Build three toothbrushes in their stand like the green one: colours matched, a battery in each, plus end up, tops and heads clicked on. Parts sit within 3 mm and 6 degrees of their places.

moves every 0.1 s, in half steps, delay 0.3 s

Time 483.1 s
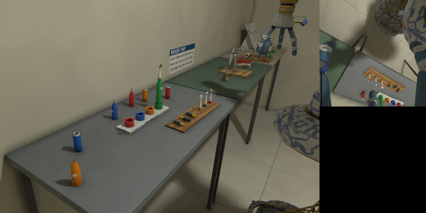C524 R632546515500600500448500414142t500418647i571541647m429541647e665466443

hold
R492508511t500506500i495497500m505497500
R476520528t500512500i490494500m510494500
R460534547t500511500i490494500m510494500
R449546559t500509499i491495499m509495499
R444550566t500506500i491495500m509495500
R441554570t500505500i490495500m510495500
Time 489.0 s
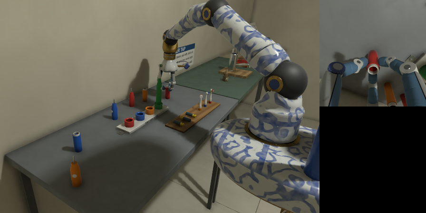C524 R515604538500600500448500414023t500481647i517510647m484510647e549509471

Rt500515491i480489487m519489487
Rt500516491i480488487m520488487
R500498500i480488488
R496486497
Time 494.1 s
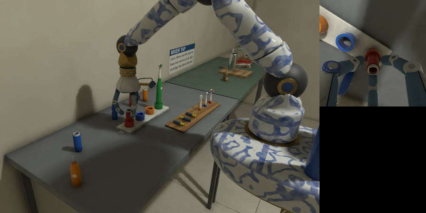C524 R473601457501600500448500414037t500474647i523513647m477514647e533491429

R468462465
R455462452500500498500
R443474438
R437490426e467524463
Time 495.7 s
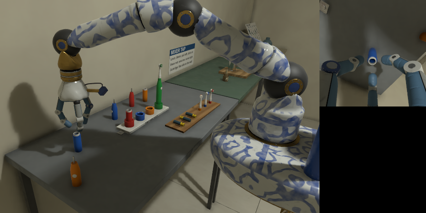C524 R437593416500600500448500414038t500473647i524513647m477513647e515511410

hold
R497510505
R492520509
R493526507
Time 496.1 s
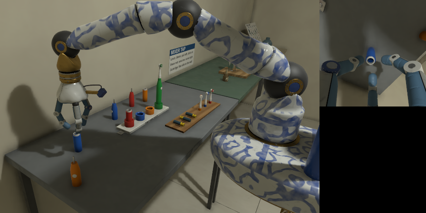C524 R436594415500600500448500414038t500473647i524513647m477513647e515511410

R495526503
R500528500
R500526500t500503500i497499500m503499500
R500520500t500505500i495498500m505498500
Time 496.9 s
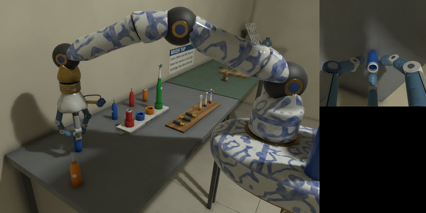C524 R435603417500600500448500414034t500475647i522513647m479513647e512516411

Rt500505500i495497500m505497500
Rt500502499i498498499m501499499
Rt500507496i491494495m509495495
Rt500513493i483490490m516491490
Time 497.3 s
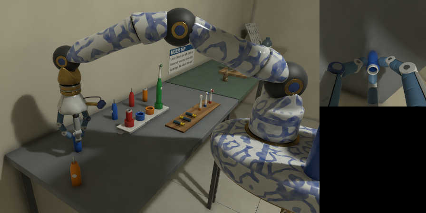C524 R435604417500600500448500414023t500481647i517510647m483510647e512517411

Rt500517491i479487486m521489487
R502496500t500516492i480488487m520489488
R504486503i481488488
R507476507
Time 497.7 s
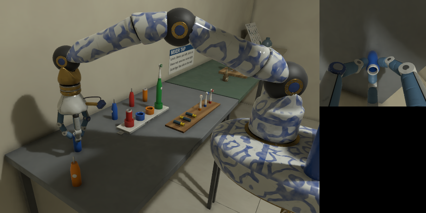C524 R435604417500600500448500414020t500482646i515510647m484509646e512517411

R516470520m520490489
R527468536
R540464553
R551460563
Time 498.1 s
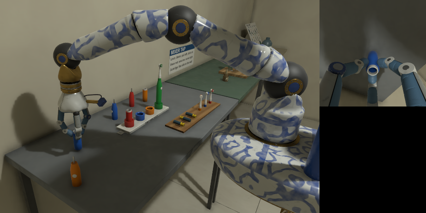C524 R435601417500600500448500414019t500483646i514509646m484508646e513515411

R559456571
R560456575e544446523
R560456575
R558454575
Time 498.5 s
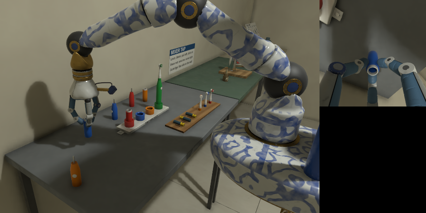C524 R443594427499600500448499414019t500483646i514509646m484508646e520504416

R558454575
R560460575i482487489m520491489
R564474576
R568490579502498498500
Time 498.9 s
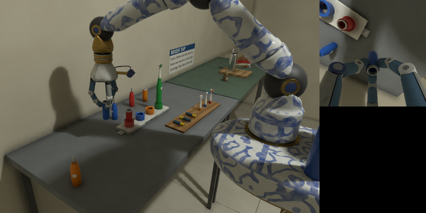C524 R456585443499600500448499414019t500483646i514509646m484508646e530492422

R567510575
R564526568500500498500
R551540553
R537546538
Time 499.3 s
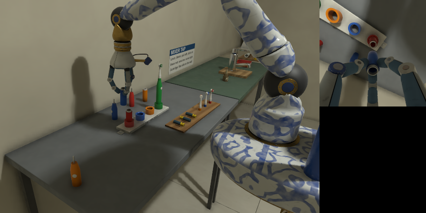C524 R470579460499600500449500414019t500483646i515509646m485508646e539485427

R520540520
R509530508
R502516502
hold
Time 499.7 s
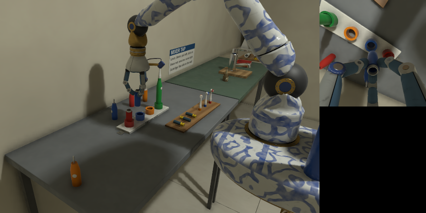C524 R482587471500600500449500414019t500483646i515509646m485509646e542485433

R500500500
hold
hold
R502508498498500498500
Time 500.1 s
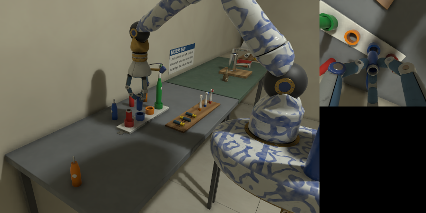C524 R483591472500600500449500414019t500483646i515509646m485509646e541486434

R503518496499500496500
R501522496
R500520498
R502520498
R502524500
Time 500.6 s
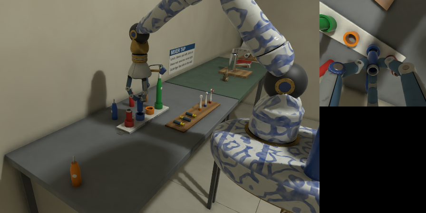C524 R483593472502600500449501414019t500483646i515509646m485509646e540487434

R500524500
R500522500t500512495i486490492m515493493
R500516500t500504499i495496498m505497498
R500508500t500499500i501500500m499500500
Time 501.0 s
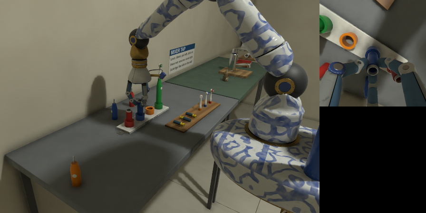C524 R483598472502600500449501414019t500483646i515509646m485509646e538489435

Rt500499500i501501500m499501500
Rt500498499i501501499m499501499
Rt500498499i502501499m499501499
Rt500494500i505503500m495503500
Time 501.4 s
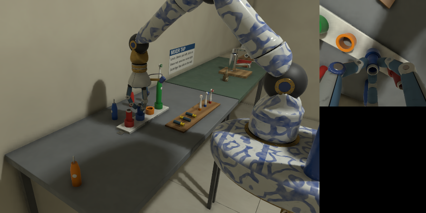C524 R483601472502600500449501414021t500482647i516510647m484509646e537490436

Rt500494500i506503500m494504500
Rm495503501
R500496500i503501500
R500480500
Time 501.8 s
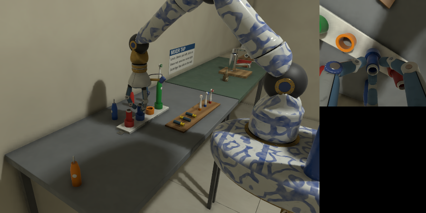C524 R483601472502600500449501414029t500477646i519512646m481511646e537490436

R500462502
R502456513e510488492
R503458527
R504454550
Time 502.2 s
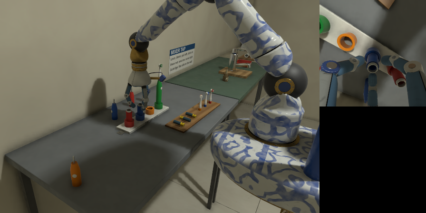C524 R483598472502600500449501414037t500474646i523513646m477513646e537490436

R506450573
R505450589
R503456596
R501474604
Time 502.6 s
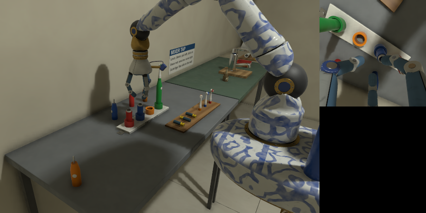C524 R484588480502600500449501414037t500474646i523513646m477513646e540488436

R500494610
R498516610502500502500
R500534602
R501544586
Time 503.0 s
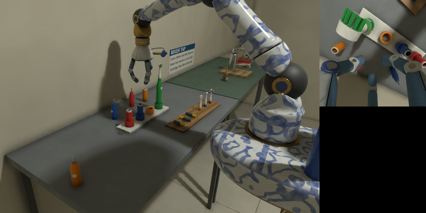C524 R485581501502600499449500414037t500474646i523513646m477513646e540493446

R500546571502500502500
R498540549
R499532526
R498518510
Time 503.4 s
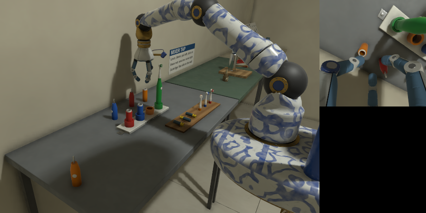C524 R485588521501600499449500414037t500474646i523513646m477513646e537508460

hold
hold
hold
R506514499
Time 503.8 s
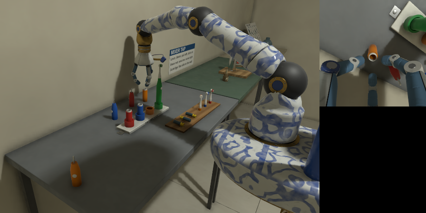C524 R485594526501600500449500414037t500474646i523513646m477513646e536517465

R508528500
R506536499
R502538498t500501500i498499500m502499500
R500530500t500504500i497498500m504498500
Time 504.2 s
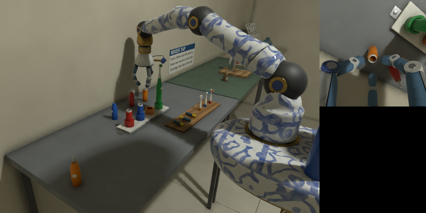C524 R485596526501600500449500414037t500474646i523513646m477513646e536516465

R500522500i497498500m504498500
Rt500504500i497498500m504498500
Rt500504500i497498500m504498500
R500500500i496498500m504498500
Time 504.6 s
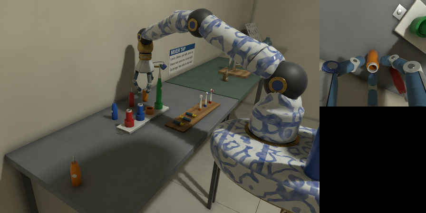C524 R486603526501600500449500414033t500476646i521512646m479512647e535518465

Rt500504500m504498500
Rt500504501i496498501m504497500
Rt500499501m500499500
Rt500502499i496498498m505497498
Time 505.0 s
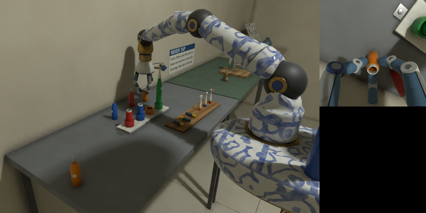C524 R486604526501600500449500414024t500480646i518510646m483510647e535518466

Rt500509495i489494493m512493493
R500498500t500512494i487492492m516492491
R500484498500502500500m515492492
R497468495500504500500
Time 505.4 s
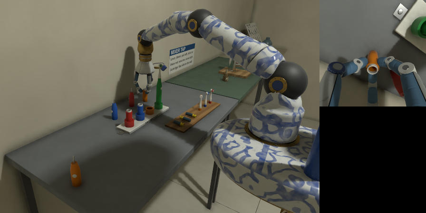C524 R486604526500600500449500414021t500481647i516509647m484509647e535518466

R493456484501508496500m513492493
R487448471502512492500
R483438452504516491500
R482432437504520491500
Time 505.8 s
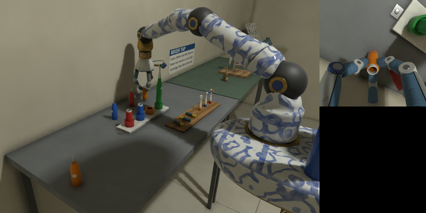C524 R485599525501600500447500415019t500482646i516508646m486509646e535517465

R486438428505528493500t500512494i485492492m515490491
R491450423509532498500t500513494i484491491m517489490e496436428
R501466423510534500500t500515492i482490489m519488488
R507478424509534504500t500515493
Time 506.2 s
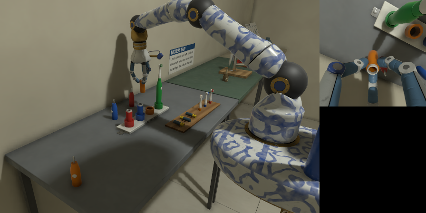C524 R482586514507600502436506423019t500482646i516508646m486509646e533509457

R514490431507534505500m518488489
R519498435507534505500
R527508438503530507500
R535518448498526508500
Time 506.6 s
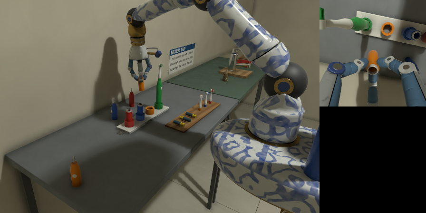C524 R482580498507599508419510442019t500483646i515508646m486508646e535495442

R538532471490514508500t500513493i484491491m517490490
R536542491484504507500t500512495i486493493m515491492
R528542504487498504500t500513493i484491491m517490490
R515532507492496500500t500515493i482490490m518488489
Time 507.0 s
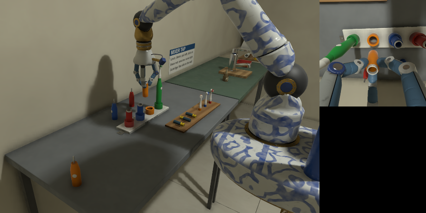C524 R488583486503600508408506461019t500482646i515508645m485508646e540486432

R505518503t500510495i488493494m513492493
hold
hold
hold
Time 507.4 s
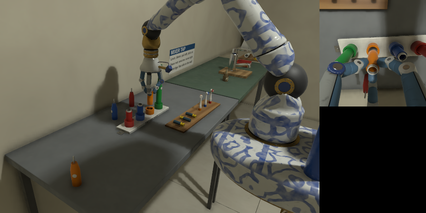C524 R493591486500600500409500459019t500483646i515509646m485508646e542486436

R498510500
R498518500500500498500
R498520500
R500520498
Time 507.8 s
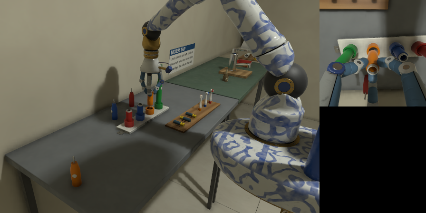C524 R493591486500600500409500459019t500482646i516509646m485508646e542486436

R500520498
R500522500
R500524500
R500522500t500508496i491495495m509493495
